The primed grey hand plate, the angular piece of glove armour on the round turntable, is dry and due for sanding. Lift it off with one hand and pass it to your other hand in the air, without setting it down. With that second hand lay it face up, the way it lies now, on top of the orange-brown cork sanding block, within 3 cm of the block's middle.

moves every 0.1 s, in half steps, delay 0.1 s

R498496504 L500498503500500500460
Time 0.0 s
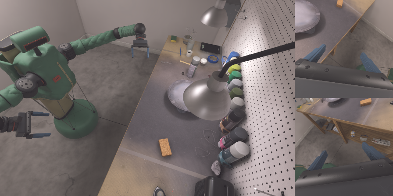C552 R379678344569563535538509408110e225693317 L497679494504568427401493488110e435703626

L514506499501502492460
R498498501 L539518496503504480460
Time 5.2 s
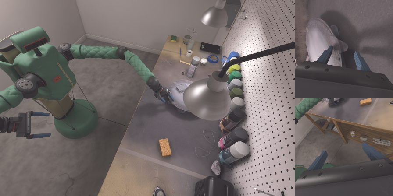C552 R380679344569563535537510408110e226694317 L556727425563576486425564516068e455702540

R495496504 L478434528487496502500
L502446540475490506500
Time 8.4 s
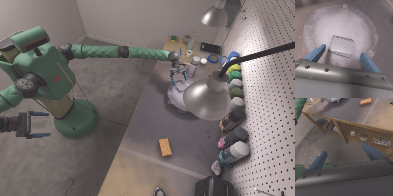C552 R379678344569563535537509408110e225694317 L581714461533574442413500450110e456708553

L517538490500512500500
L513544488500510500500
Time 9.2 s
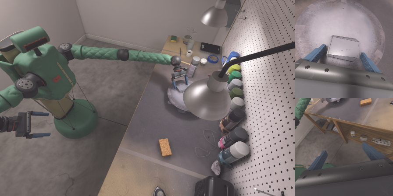C552 R379678344569563535537509408110e225694317 L585723458529574440410500456105e456709544

L497502502500500500490
R515498507499498498500 L497496502500500500490
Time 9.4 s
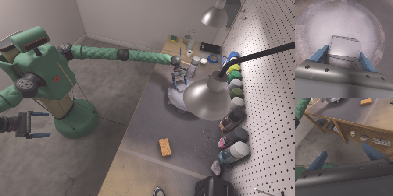C552 R379678344569563535537509408110e226694317 L585723458529574440410500456093e456709544

R542502514497492500500 L497488502500502500490
R560506518496490501500 L496480501
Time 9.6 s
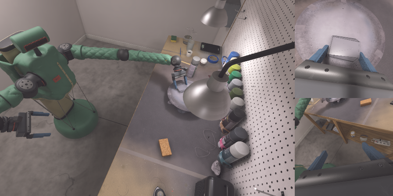C552 R380678344569563535538509408110e227695316 L585723458529574440410500456093e456709544

R560506518496490501500 L494476499500504500500
R557504520496490498500e635592458 L493470500
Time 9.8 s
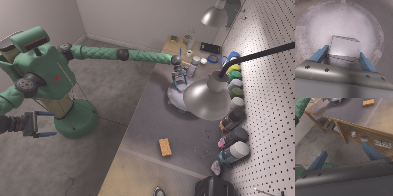C552 R387680346567564537542508409110e239702310 L585722458529574440410500457093e456708542

R560504521496490498500e632578468 L486468498500506497500
R573504526494486499500e653576475 L476468488500510497500
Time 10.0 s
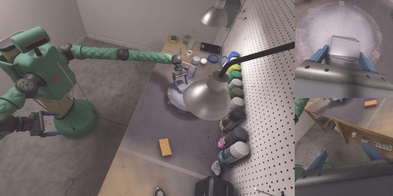C552 R394681347566564538545507411110e252711306 L585719457528574439409500458093e456705541

R586506529494484499500e663568485 L471474477500512497500
R598510530494484499500 L462478461500514497500
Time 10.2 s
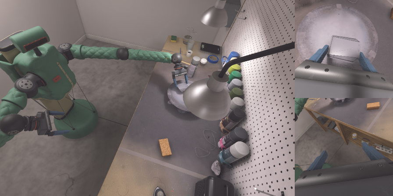C552 R401681350565565540549505413110e266718303 L583716456526574439408501462093e456704541

R602510527493484498500 L455486451499516496500
R601510530493484498500 L448488449499518496500
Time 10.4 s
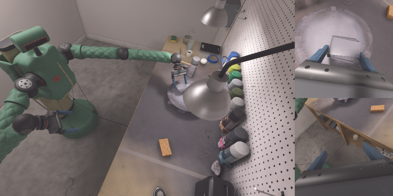C552 R412683352562566543555503416110e283724303 L580714452524574438406502466093e456704541

R600508531493482498500 L448486449499520496500
R596508529493484498500 L448486449500518497500
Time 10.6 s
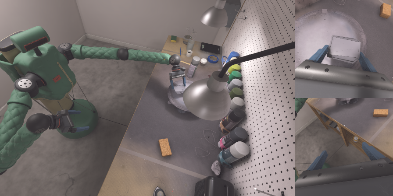C552 R424684355560566545560501420110e298728304 L575714446521574436404504473093e456706542

R598508530493484498500 L447486447500518497500
R600510529493484498500 L448488446499518496500
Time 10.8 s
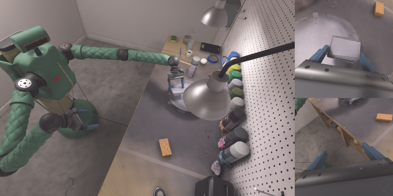C552 R434685358557567548565499424110e311730306 L569712440518574435402505479093e456706541

R600510529493484498500 L450488448499518496500
R600508529493482498500 L450488448499518496500
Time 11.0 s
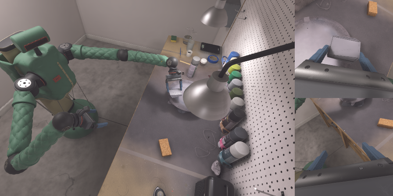C552 R445687361554568550570497429110e324731309 L564711434515574434401507486093e456707540

R600508529493482498500 L449488450499518496500
R600508529495484496500 L449490450499518496500
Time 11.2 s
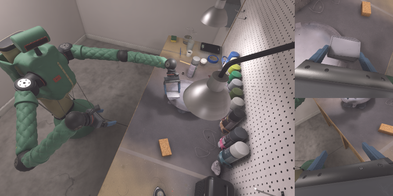C552 R456688364551569552575495434110e335731314 L559710428511574433401509493093e456707538

R600510529494484495500 L447488447498518497500
R600508529494484495500 L448488446499520498500
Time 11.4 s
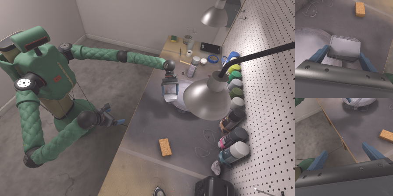C552 R468690367548569554579493439110e345730318 L554710422508573433401510499093e455708537

R599510527495484496500 L451488449500518497500
R602508527495484496500 L450486448499518496500
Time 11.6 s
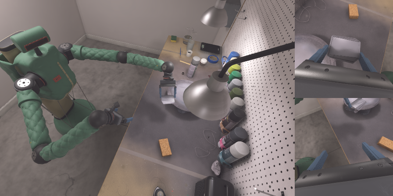C552 R479691370545570555583490444110e355729324 L549709416504573432401511506093e455708533

R600510529493484498500 L450488448499518496500
R597508528495484496500 L452488451499518496500
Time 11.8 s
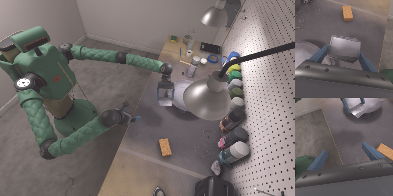C552 R490693373542570557586489450110e365727330 L544708410501573432402513513093e455708530

R599508527494482495500 L453488453498516497500
R594508523494484495500 L459490461498514497500
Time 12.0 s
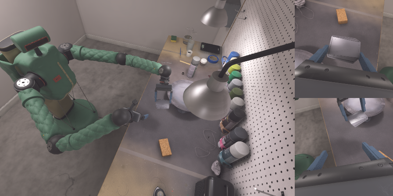C552 R501694376539571558589487456110e374723337 L538707404497573432403514520093e454707527

R586506524495486496500 L464490467498512497500
R567504518496490498500 L470490472499510498500
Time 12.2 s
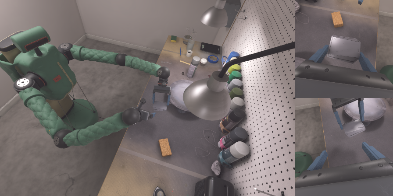C552 R511695378536572559592485463110e382719345 L534707400494573431404516525093e453707524

R547502513498492497500 L477492482499508498500e489502451
R525500507498496497500 L486494491
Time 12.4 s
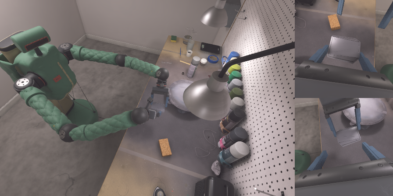C552 R520696380533573560593484468110e388714352 L531706396492572431406516528093e453707522

R511498505 L492496496
R503494500
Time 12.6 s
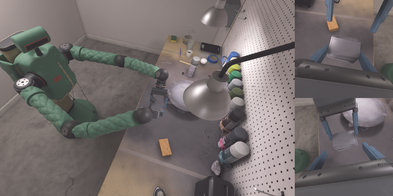C552 R523697381533573560594483470110e391712355 L530706395491572431406517530093e452708520

hold
hold
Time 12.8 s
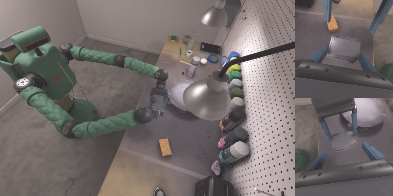C552 R524697381533573560594483470110e391712356 L530706394491572431406517530093e452708520

R498498504
hold
